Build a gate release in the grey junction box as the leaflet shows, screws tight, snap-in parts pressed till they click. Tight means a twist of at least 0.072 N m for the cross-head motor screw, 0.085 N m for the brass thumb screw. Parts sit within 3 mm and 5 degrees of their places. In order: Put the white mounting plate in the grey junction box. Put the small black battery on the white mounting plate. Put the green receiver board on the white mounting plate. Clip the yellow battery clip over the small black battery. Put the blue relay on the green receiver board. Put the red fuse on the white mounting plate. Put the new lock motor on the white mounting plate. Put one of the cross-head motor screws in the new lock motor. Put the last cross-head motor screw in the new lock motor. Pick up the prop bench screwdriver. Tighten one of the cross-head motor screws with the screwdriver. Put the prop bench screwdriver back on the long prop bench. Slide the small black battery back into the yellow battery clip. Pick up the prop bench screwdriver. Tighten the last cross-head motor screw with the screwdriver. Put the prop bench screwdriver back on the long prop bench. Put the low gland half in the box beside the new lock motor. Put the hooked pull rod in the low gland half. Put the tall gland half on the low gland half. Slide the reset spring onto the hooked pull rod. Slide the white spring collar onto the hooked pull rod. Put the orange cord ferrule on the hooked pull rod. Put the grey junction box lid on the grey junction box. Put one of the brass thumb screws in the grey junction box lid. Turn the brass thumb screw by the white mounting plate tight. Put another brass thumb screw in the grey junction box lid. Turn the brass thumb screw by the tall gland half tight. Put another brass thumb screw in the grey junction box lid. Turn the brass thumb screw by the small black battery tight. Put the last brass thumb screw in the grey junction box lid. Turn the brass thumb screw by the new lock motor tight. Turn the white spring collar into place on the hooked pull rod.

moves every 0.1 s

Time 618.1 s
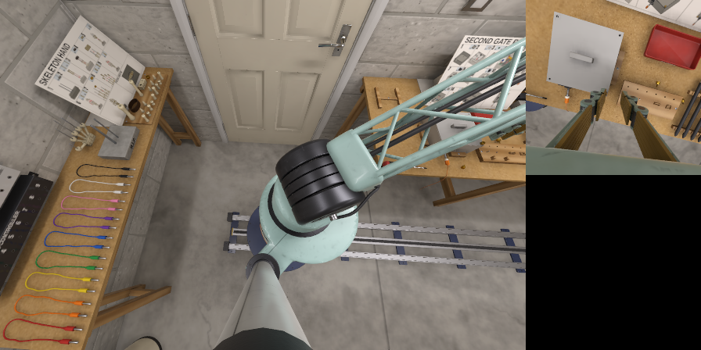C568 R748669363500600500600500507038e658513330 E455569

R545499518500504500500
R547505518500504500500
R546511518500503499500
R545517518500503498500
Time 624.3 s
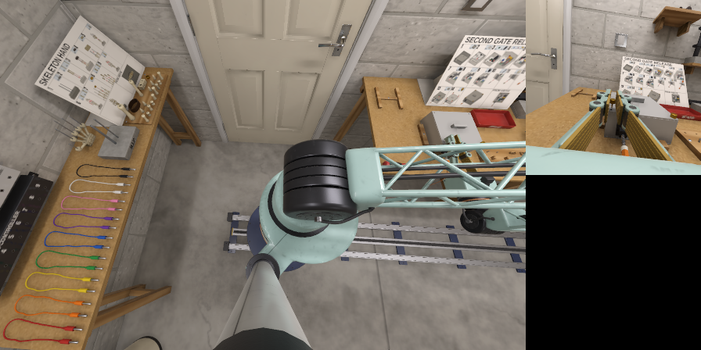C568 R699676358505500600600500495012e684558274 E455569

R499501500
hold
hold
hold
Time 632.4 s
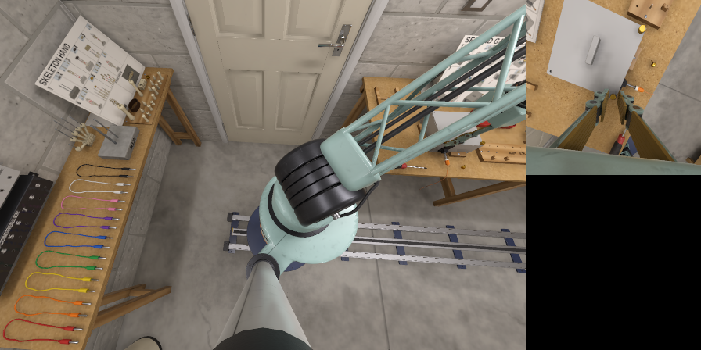C568 R700679362499600500520500402023e642494336 E455569

R500502500
hold
R500500500500500500477
hold
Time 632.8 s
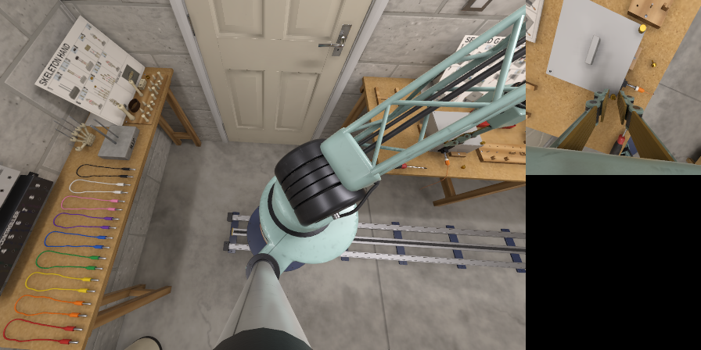C568 R699679362500600500520500402020e642495336 E455569

hold
hold
hold
hold
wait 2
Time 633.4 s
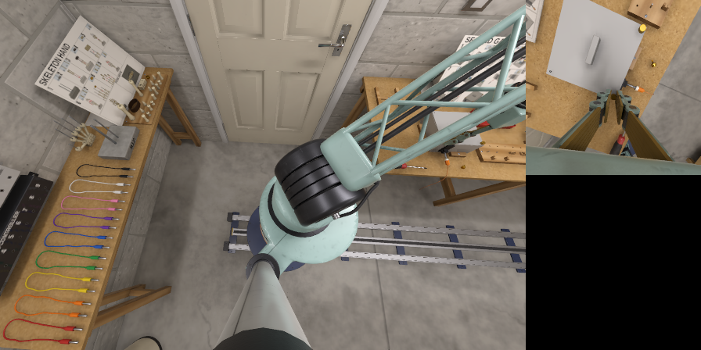C568 R699679362500600500520500402012e642495336 E455569

R500500500500517500500
R500500500500534500500
R500500500500540500500
R500500501500540500500
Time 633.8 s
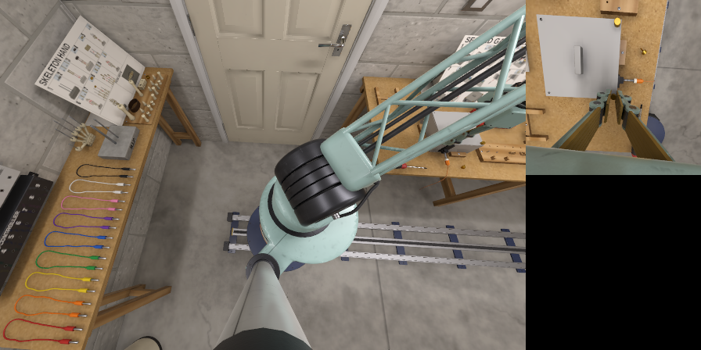C568 R699679362500600500478500402012e642494336 E455569

R500500501500540500500
R500500501500541500500
R500500500500540500500
R500500500500540500500
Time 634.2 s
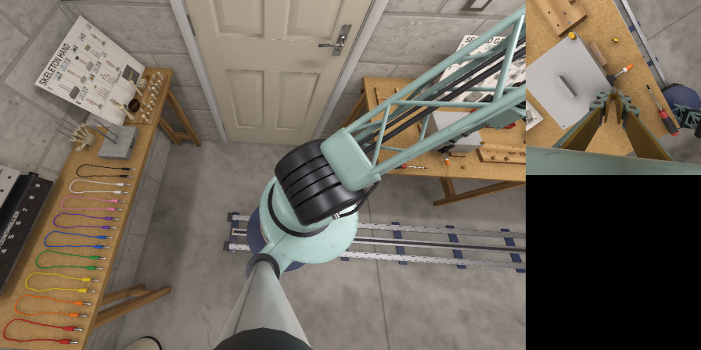C568 R699679362500600500426500433012e642494336 E455569

R500500500500540500500
R500500501500540500500
R500500501500541500500
R500500501500541500500
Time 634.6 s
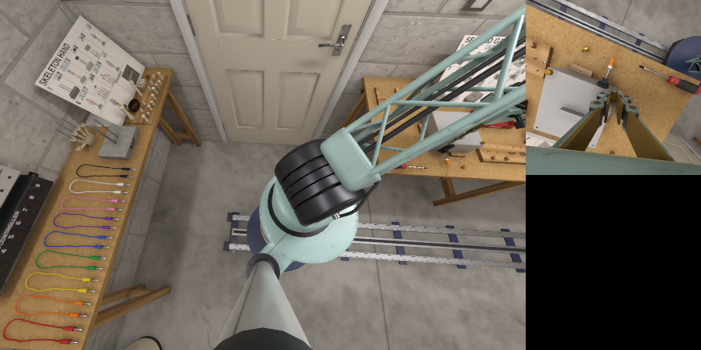C568 R699679362500600500401500489012e642494336 E455569

R501500500500540500500
R501500500500540500500
R501500500500540500500
R501500501500540500500
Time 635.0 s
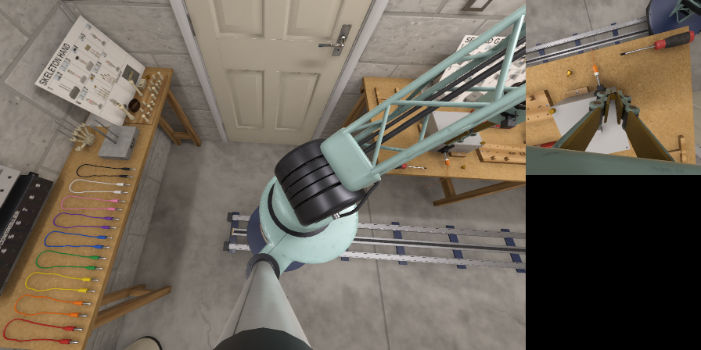C568 R699679362500600500413500549012e642494336 E455569

R501500501500540500500
R501500500500540500500
R501500500500540500500
R501500500500540500500
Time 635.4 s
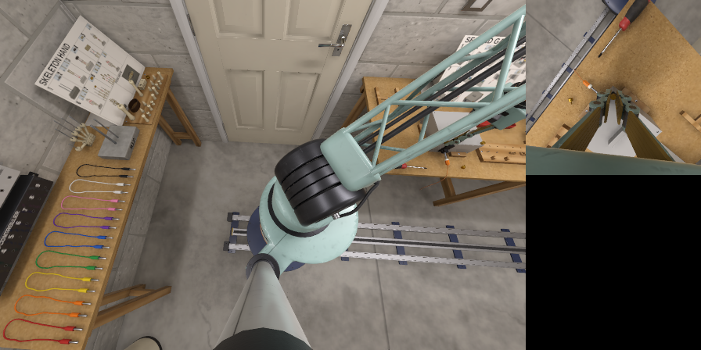C568 R699679362500600500458500591012e642494336 E455569

R501500500500540500500
R501500500500541500500
R501500500500540499500
R500500500500540499500
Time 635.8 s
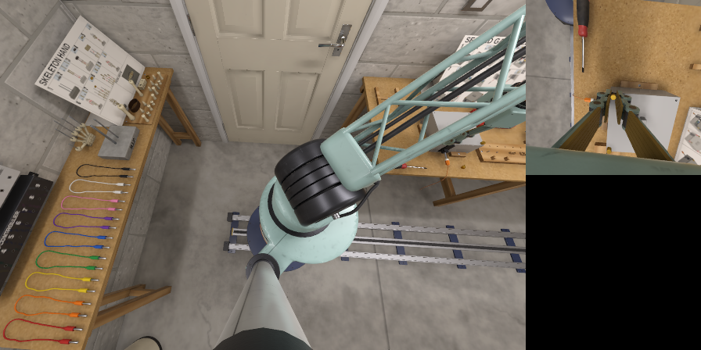C568 R699679362500600500519500598012e642494336 E455569

R500500500500540500500
R500500500500540500500
R500500500500540500500
R500500500500541500500
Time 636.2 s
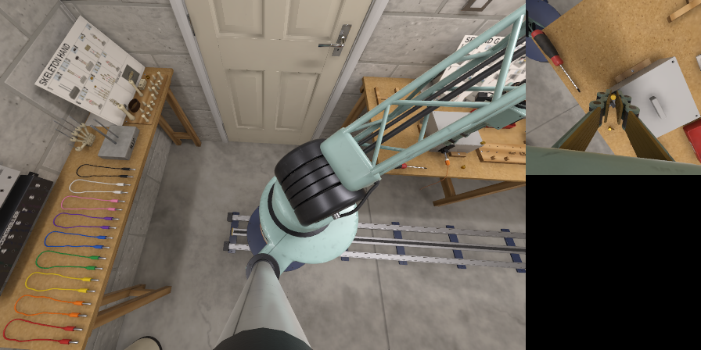C568 R699679362500600500572500569012e642494336 E455569

R500500500501541500500
R500500500501540500500
R500500500500540500500
R500500500500540500500
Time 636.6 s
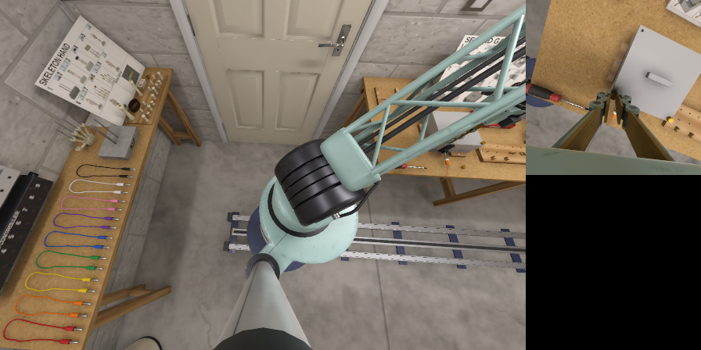C568 R699679362500600500599500514012e642494336 E455569

R500500500500540500500
R500500500500540500500
R500500500500540500500
R500500500500540500500
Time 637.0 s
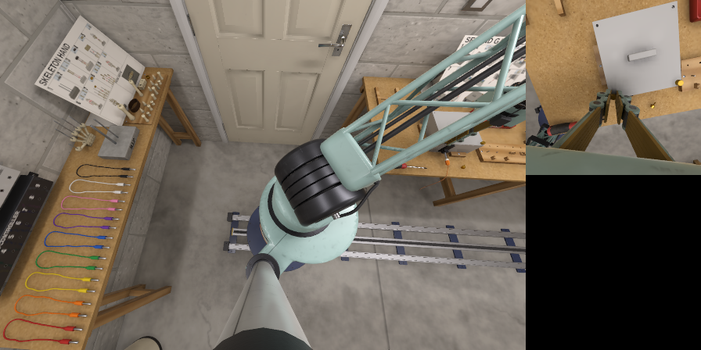C568 R699679362500600500589500454012e642495336 E455569

R500500500500541500500
R499500500500535500500
R499500500500519500500
hold
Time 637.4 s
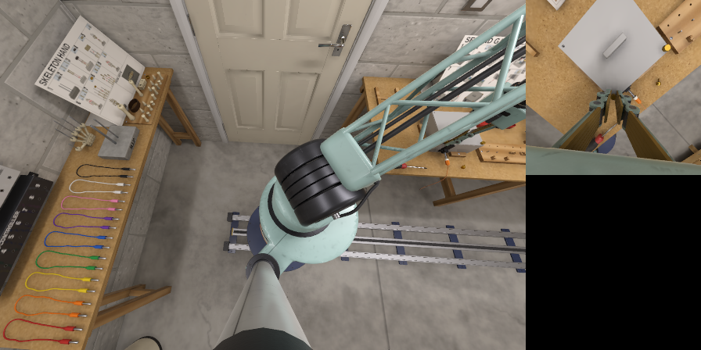C568 R699679362500600500557500418012e642495336 E455569

hold
R500500500500500500510
R500500500500500500508
hold
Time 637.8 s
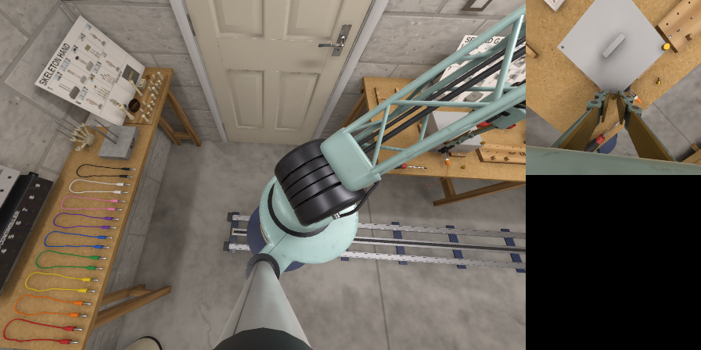C568 R699679362500600500556500417020e642495336 E455569

hold
hold
R500500500500488500500
R500500500500471500500
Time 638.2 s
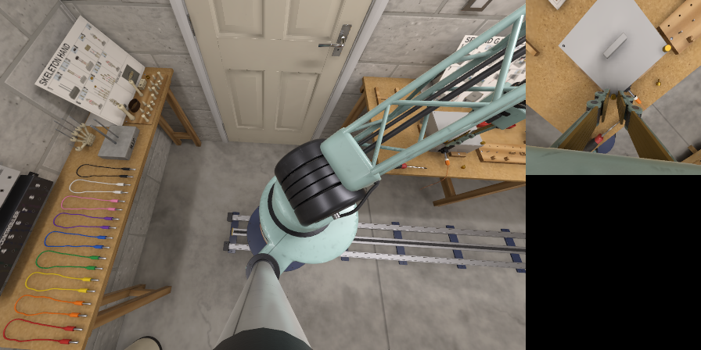C568 R699679362500600500562500422020e642495336 E455569

R500500500500461500500
R500500500500459500500
R500500500500459500500
R500500500500459500500
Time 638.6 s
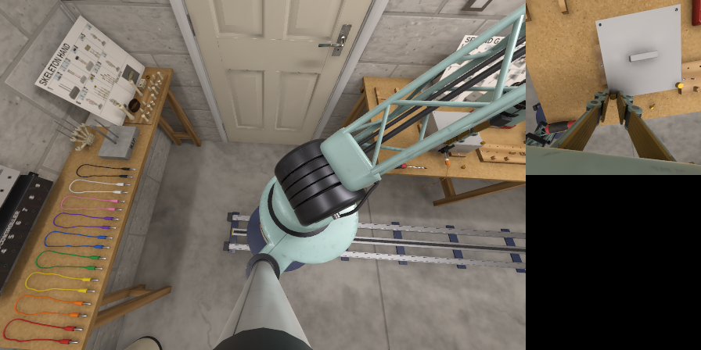C568 R699679362500600500596500472020e642494336 E455569

R500500500500459500500
R500500500500460500500
R500500500500460500500
R500500500500459500500
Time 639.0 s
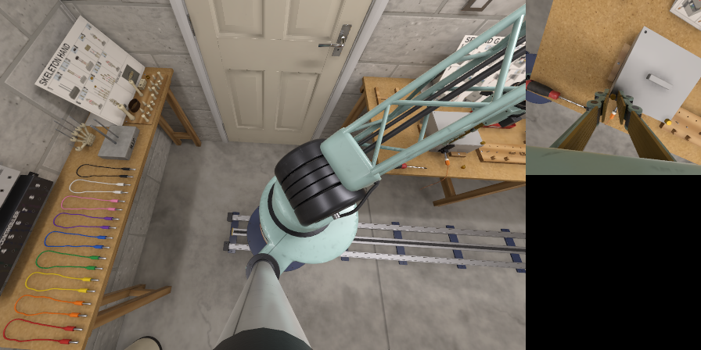C568 R699679362500600500594500533020e642494336 E455569

R500500500500459500500
R500500500500460500500
R500500500500460500500
R500500500500459500500
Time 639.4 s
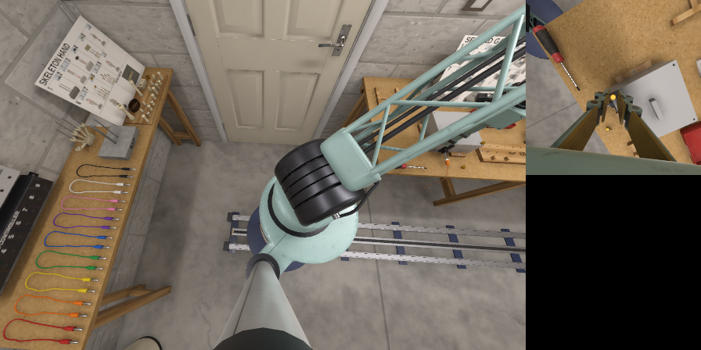C568 R699679362500600500563500578020e642494336 E455569

R500500500500459500500
R500500500499460500500
R500500500499461500500
R500500500500462500500
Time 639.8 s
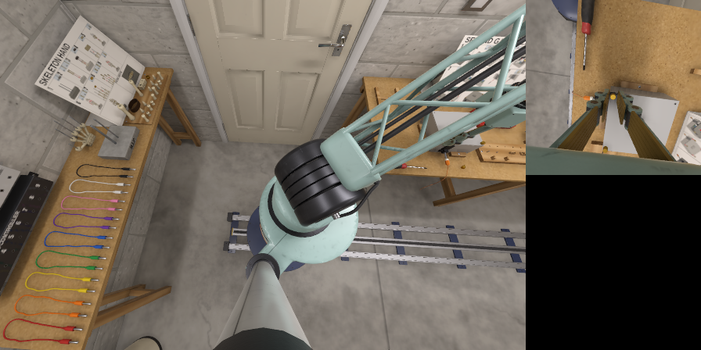C568 R699679362500600500498500600020e642494336 E455569

R500500499500462500500
R500500500500461500500
R500500501500460500500
R500500500500459500500
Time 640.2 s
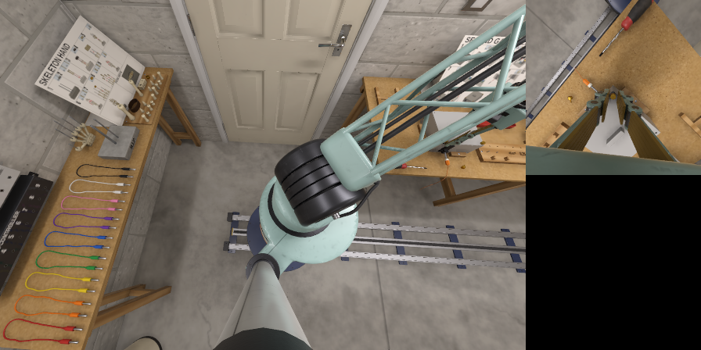C568 R699679362500600500441500581020e642494336 E455569

R500500500500459500500
R500500500500460500500
R500500500500460500500
R500500500500459500500
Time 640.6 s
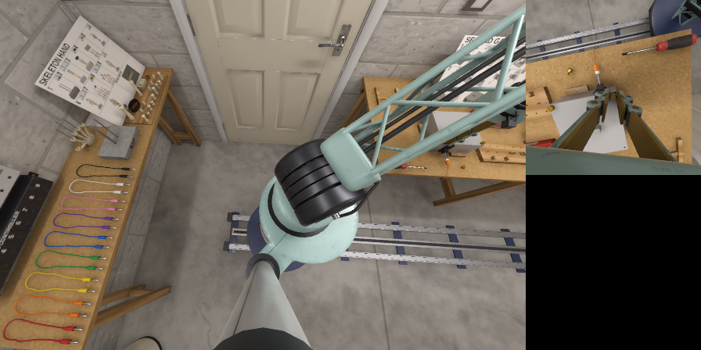C568 R699679362500600500405500531020e642494336 E455569

R500500500500459500500
R500500499500460500500
R500500499500460500500
R500500500500460500500
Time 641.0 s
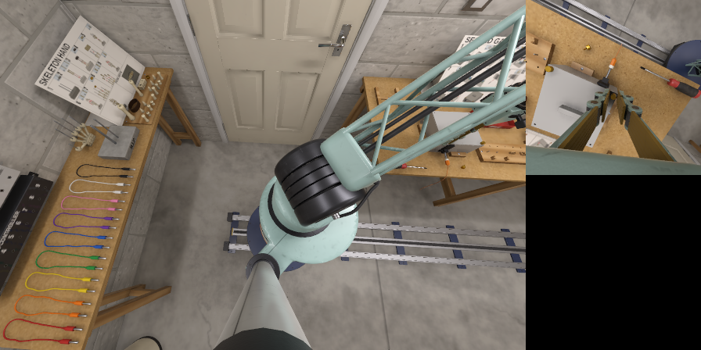C568 R699679362500600500405500469020e642494335 E455569

R500500500500459500500
R500500500500459500500
R500500500500460499500
R500500500500460499500
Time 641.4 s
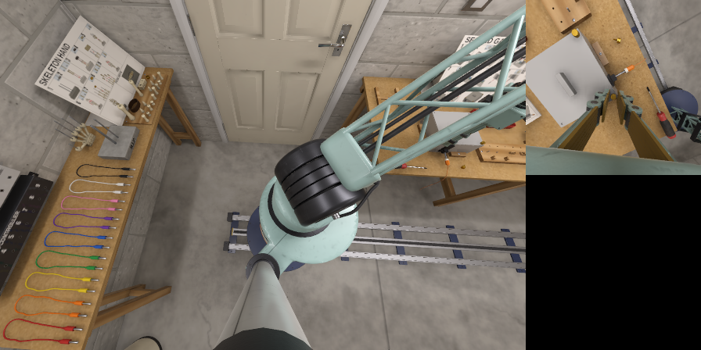C568 R699679362500600500441500419020e642494336 E455569

R500500500500459500500
R500500500500459500500
R500500500500460500500
R500500500500461500500
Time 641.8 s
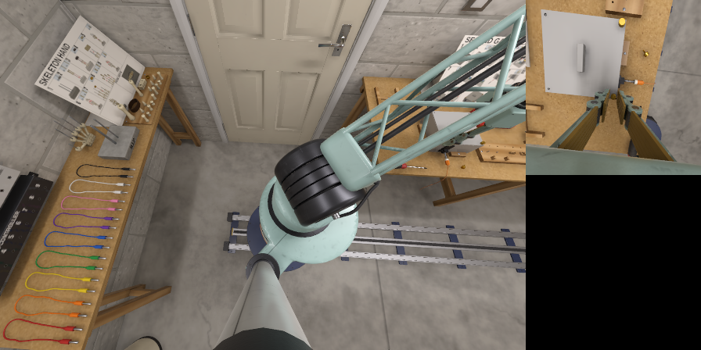C568 R699679362500600500500500400020e642494336 E455569

R500501500500472500500
R500501500500488500480
R500500500
hold
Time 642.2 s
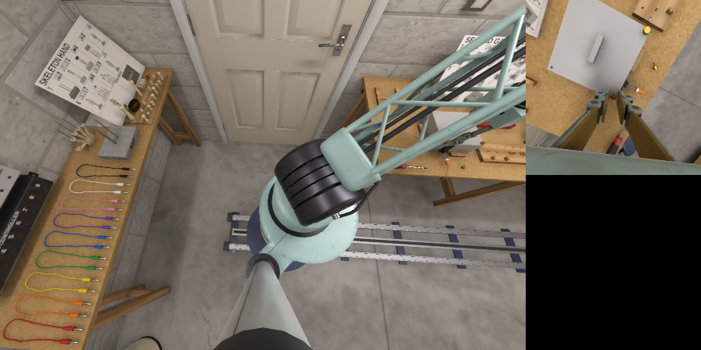C568 R699679362500600500525500403020e642494336 E455569

hold
hold
hold
hold
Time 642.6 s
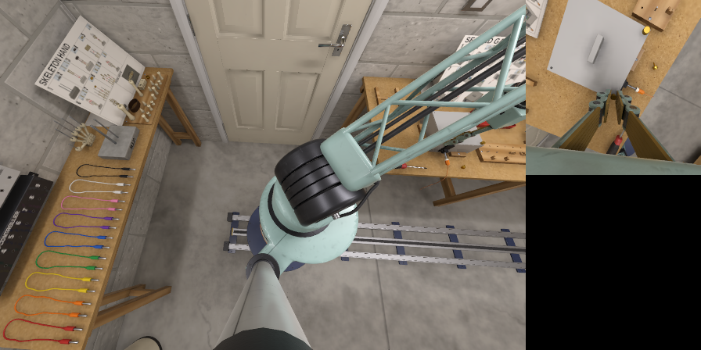C568 R699679362500600500525500403013e642494336 E455569

hold
hold
R500500500500513500500
R500500500500530500500
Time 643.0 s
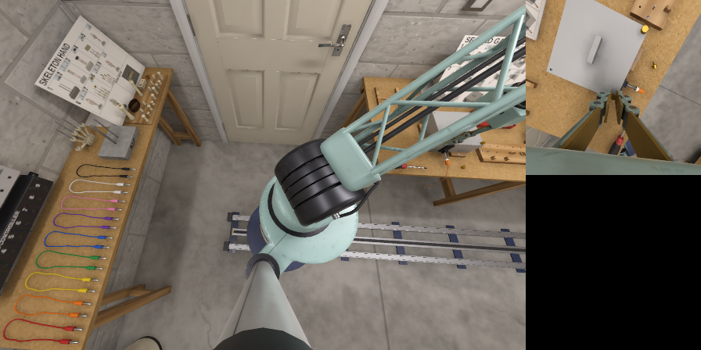C568 R699679362500600500517500401012e642494336 E455569

R500500500500538500500
R500500500500540500500
R500500500500541500500
R500500500500541500500
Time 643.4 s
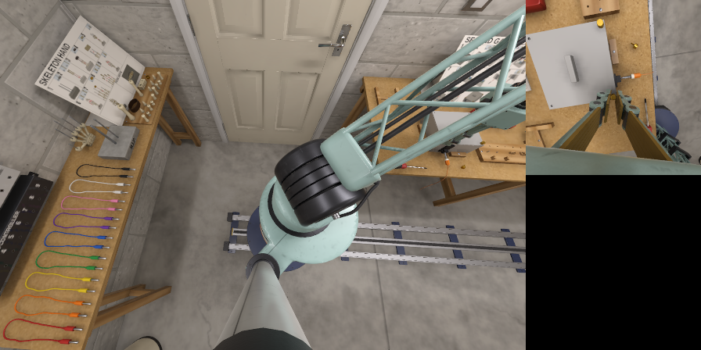C568 R699679362500600500457500410012e642494336 E455569

R500500500500540500500
R500500500500540500500
R500500500500541500500
R500500500500541500500
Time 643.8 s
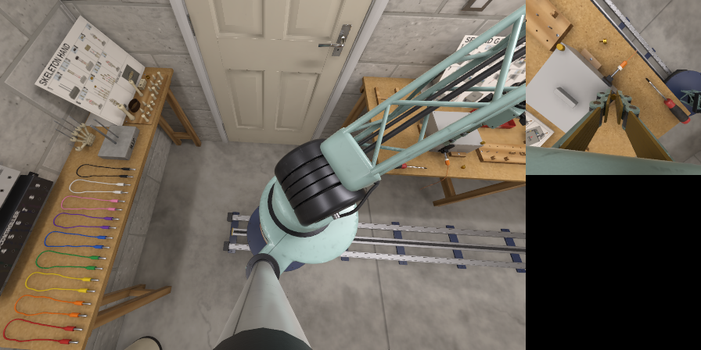C568 R699679362500600500412500452012e642494336 E455569

R500500501500540501500
R500500501500540500500
R500500500500541500500
R500500500501541500500
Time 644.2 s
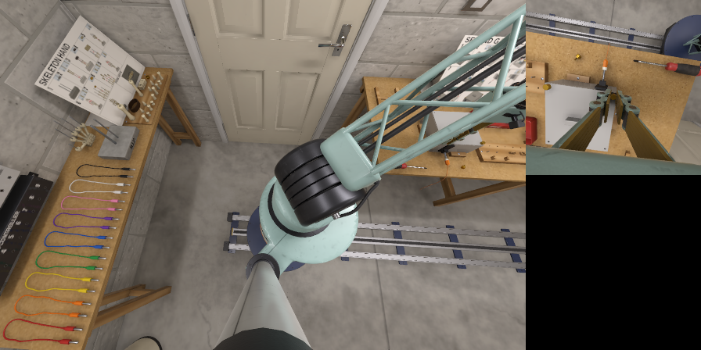C568 R699679362500600499401500512012e642495336 E455569

R500500500501540500500
R500500500500540500500
R501500500499541500500
R500500500500541500500
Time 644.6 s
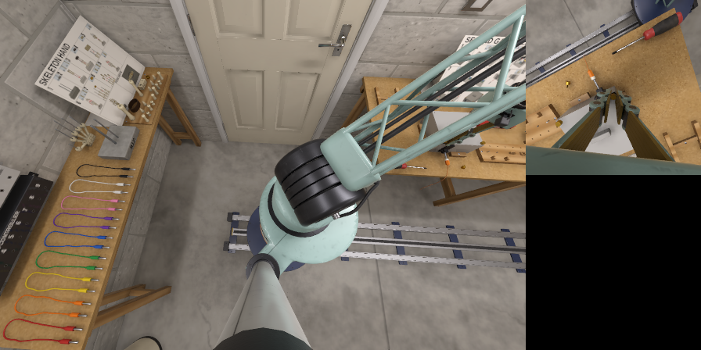C568 R699679362500600499427500568012e642495336 E455569

R500500500501540500500
R500500500501540500500
R501500500500539500500
R501500500499539500500
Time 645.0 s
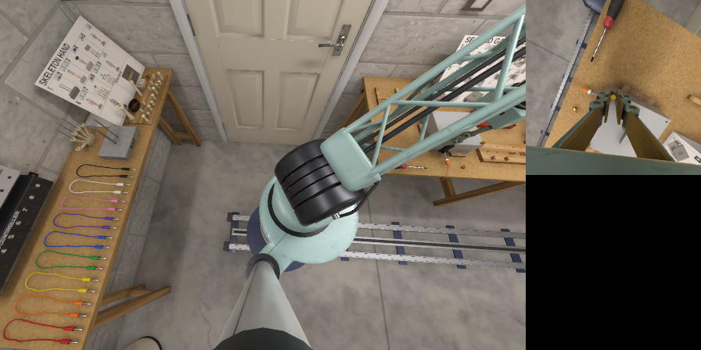C568 R699679362500600500473500596012e642494336 E455569

R501500500500539500500
R500500500500539500500
R500500500500539499500
R500500500500540500500
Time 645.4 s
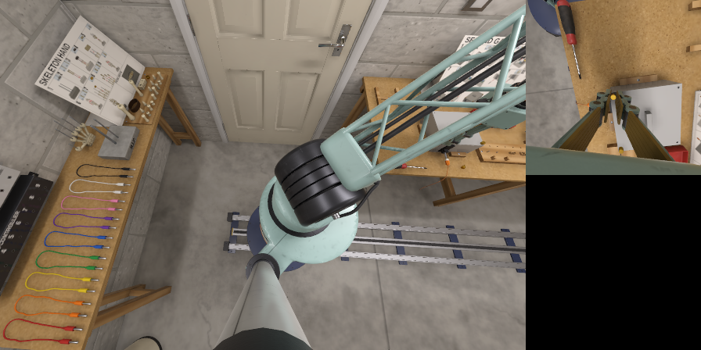C568 R699679362500600500532500595012e642494336 E455569

R500500500500541500500
R500500500500541500500
R500500500500540500500
R500500500501540500500
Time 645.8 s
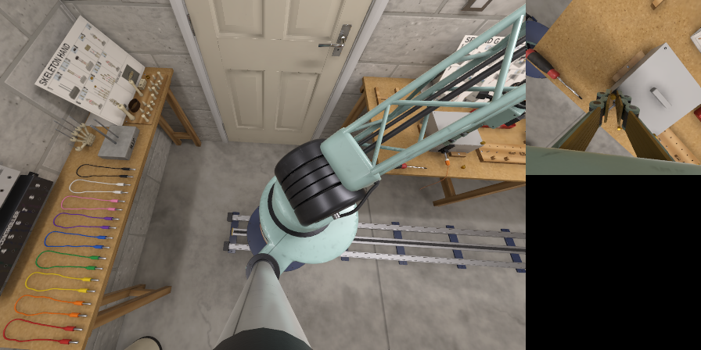C568 R699679362500600500586500551012e642495336 E455569

R500500500500541500500
R500500500500541500500
R500500500500540500500
R500500500500540500500
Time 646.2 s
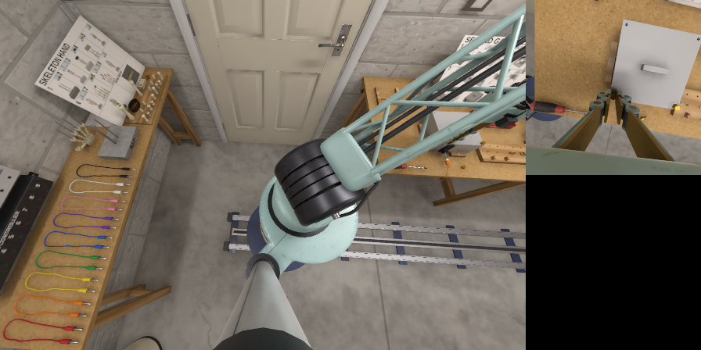C568 R699679362500600500600500491012e642495336 E455569

R500500500500540500500
R500500500500541500500
R500500500500541500500
R500500500500540500500
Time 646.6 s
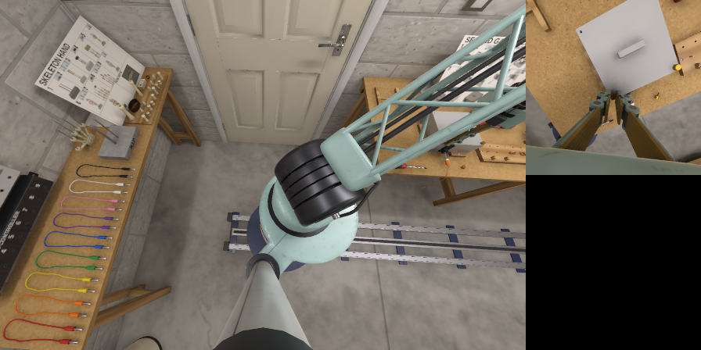C568 R699679362500600500575500434012e642495336 E455569

R500500500500528500500
R500500500500512500500
hold
hold
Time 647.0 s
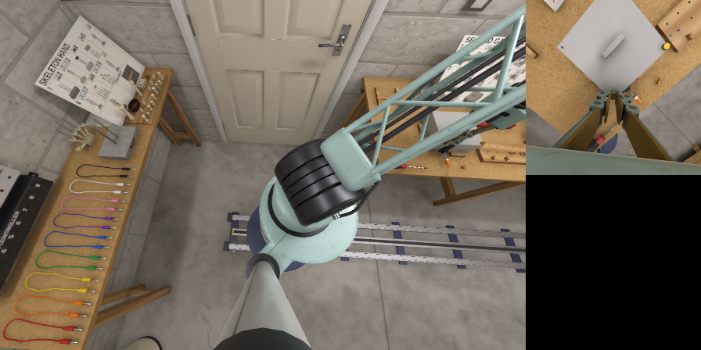C568 R699679362500600500556500417012e642495336 E455569

R500500500500499500510
R500500500500499500508
R500500500500500500500
hold
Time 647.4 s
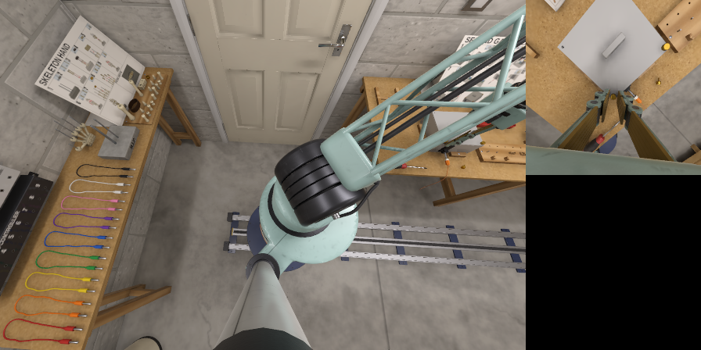C568 R700679362500600500556500417020e642495336 E455569

R500501500500495500500
R500501500500479500500
R500501500500465500500
R500501500500460500500
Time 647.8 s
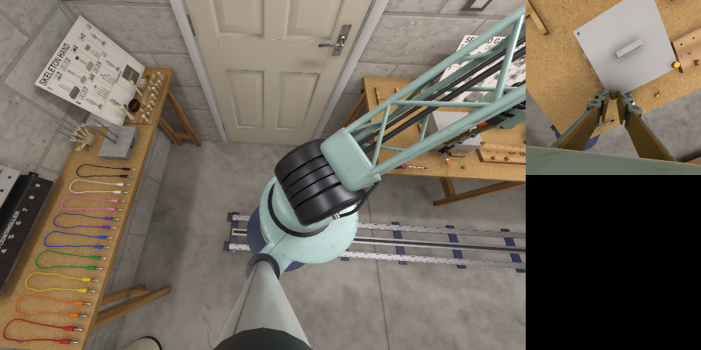C568 R700679362500600500578500437020e642495336 E455569

R499501500500459500500
R499501500500459500500
R500501501500459500500
R501501501500459500500
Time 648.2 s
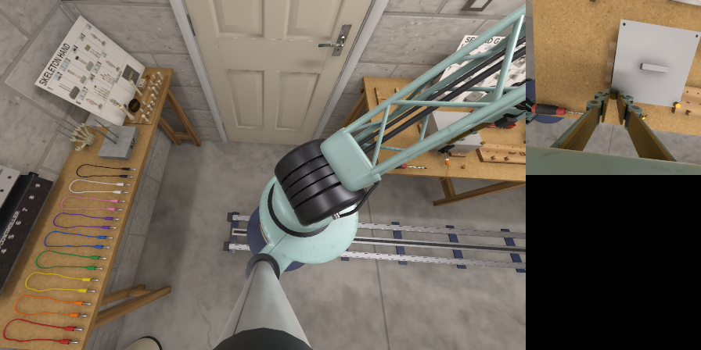C568 R699679362500600500600500503020e642494336 E455569

R500501500500459500500
R500501500500460500500
R500501500500460500500
R500501500500459500500
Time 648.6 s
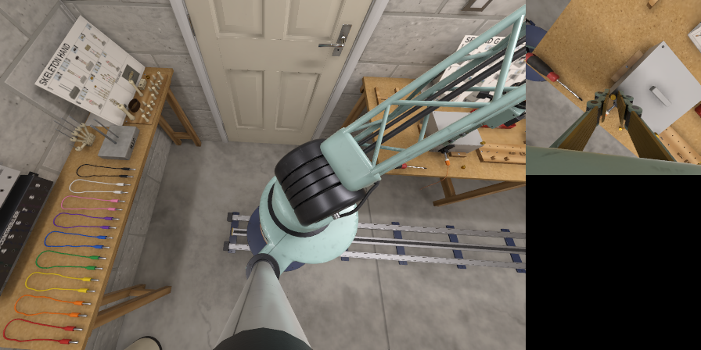C568 R699679362500600500579500561020e642494336 E455569

R500501500500459500500
R500501500500459500500
R501501500500459500500
R501501499500460500500
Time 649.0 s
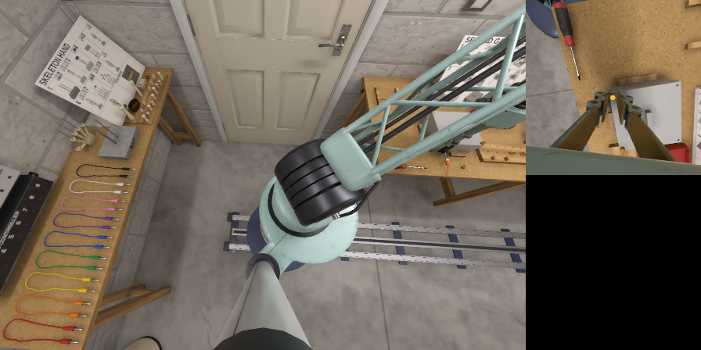C568 R699679362500600500528499596020e642494336 E455569

R501501499499461500500
R500501500499461500500
R499501500500461500500
R499501500500461500500
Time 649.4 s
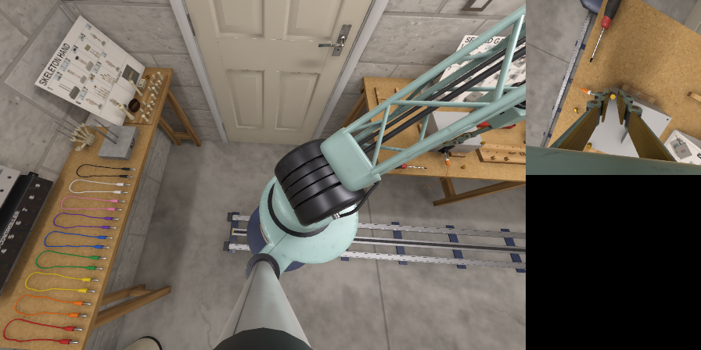C568 R700679362500600500476500597020e642494336 E455569

R500501500500461500500
R500501500500460500500
R501501500500459500500
R500501500500459500500
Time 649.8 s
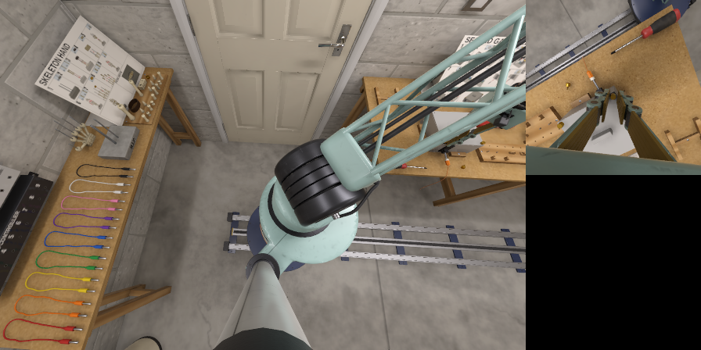C568 R699679362500600500419500559020e642494336 E455569

R500501501500460500500
R500501501500460500500
R501501500499459500500
R500501500500459500500
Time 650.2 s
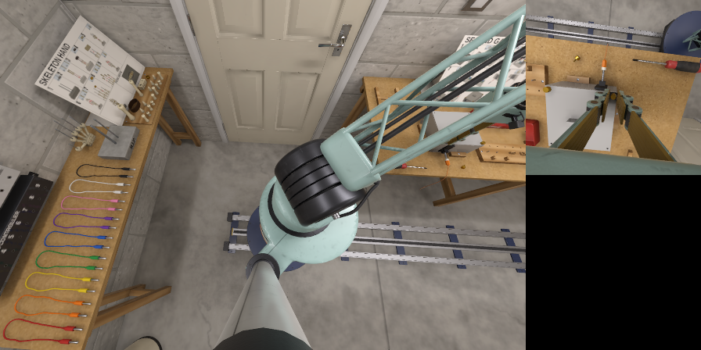C568 R700679362500600500400500500020e642494336 E455569

R500501501500460500500
R500501500500460500500
R500501501500459500500
R499501500500459500500
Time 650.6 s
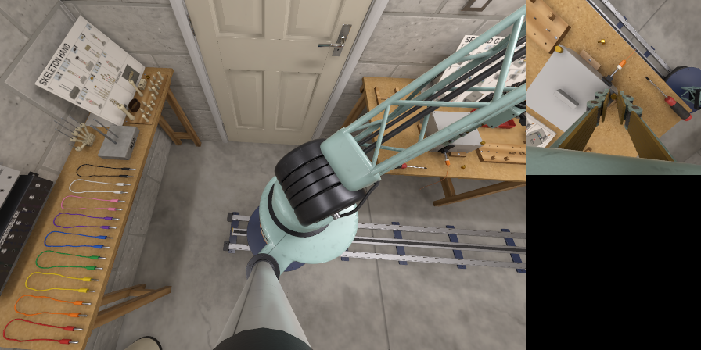C568 R699679362500600500419500441020e642495336 E455569

R499501500500459500500
R500501500500459500500
R500501500500460500500
R500501500500459500500
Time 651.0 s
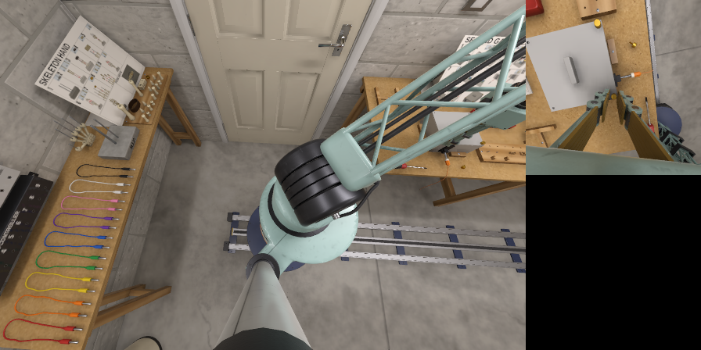C568 R699679362500600500468500405020e642494336 E455569

R500501499500459500500
R500501500500459500500
R500501500499465500500
R500501500499480500500
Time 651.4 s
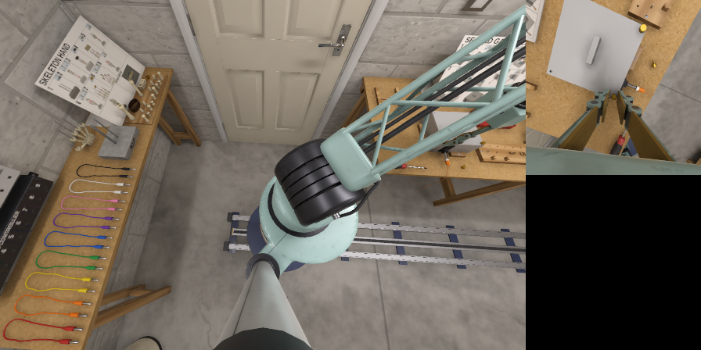C568 R700679362500600500523500403020e642495336 E455569

R500501500500494500480
hold
hold
R500500500
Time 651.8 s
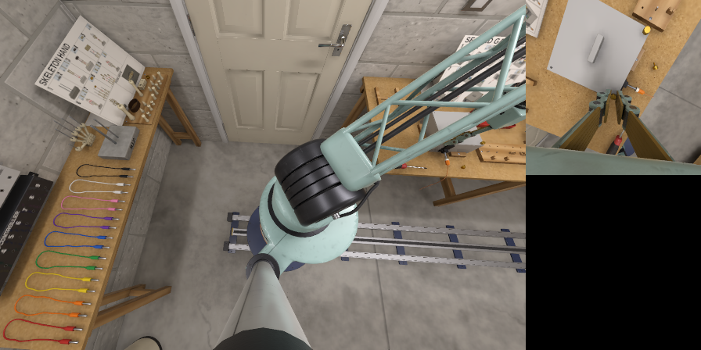C568 R699679362500600500525500403012e642495336 E455569

hold
hold
R500500500500506500500
R500500500500521500500
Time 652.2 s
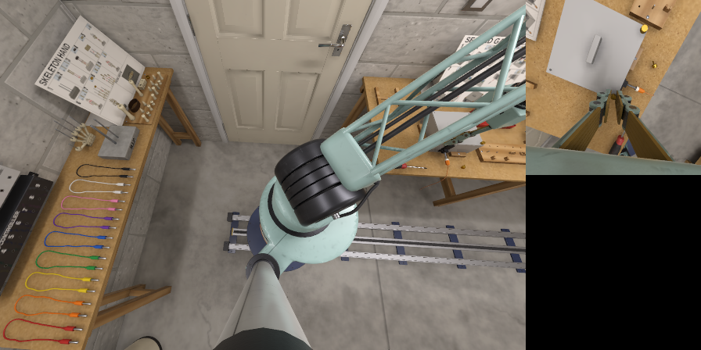C568 R699679362500600500517500402012e642495336 E455569

R500500500500535500500
R500500500500540500500
R500500500500540500500
R500500500500540500500
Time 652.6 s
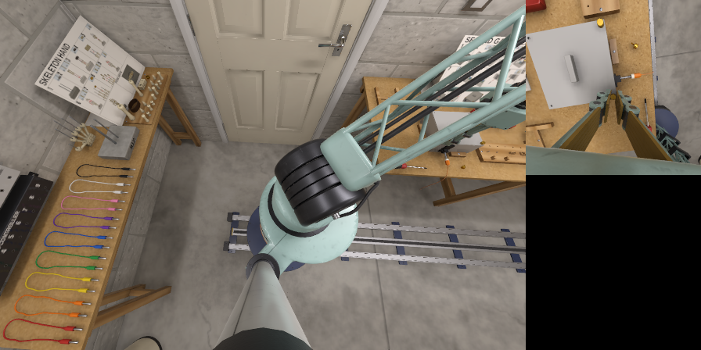C568 R699679362500600500465500406012e642495336 E455569

R500500500500541500500
R500500500500541500500
R500500500500541500500
R500500500500540500500
